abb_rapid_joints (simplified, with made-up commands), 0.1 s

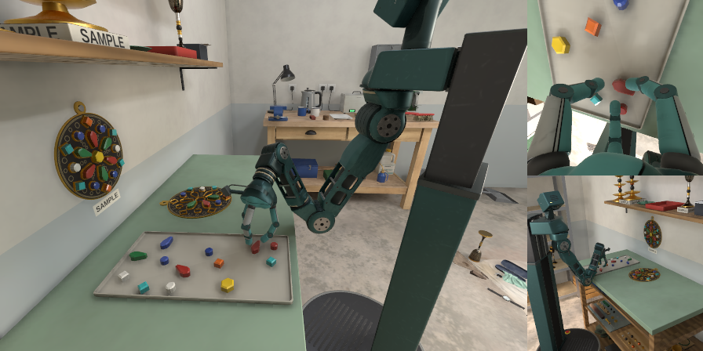R joints -46 19 135 51 -108 156, 243 341 55, -9 29 -95, 29 -91 -30, 38, tips 0 -27 153, 23 14 153, -24 14 152. Torso joints 511. Base. Camera -153 714 478, 63 -66 -40, -72 -69 0
MoveAbsJ [-45.9,19.0,134.7,51.0,-107.5,155.6], v10, fine, tool0;
g_MoveTo 37.9;
Set_thumb [0.0,-27.4,152.5];
Set_index [23.5,13.6,152.6];
Set_middle [-23.6,13.6,152.2];
Set_torso [511.0];
Set_base [0.0,0.0,0.0];

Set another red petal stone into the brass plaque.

MoveAbsJ [-46.2,18.0,134.4,50.7,-106.4,154.8], v60, fine, tool0;
Set_index [23.7,13.5,152.5];
Set_middle [-23.7,13.6,152.2];
Set_base [-0.2,0.0,0.0];
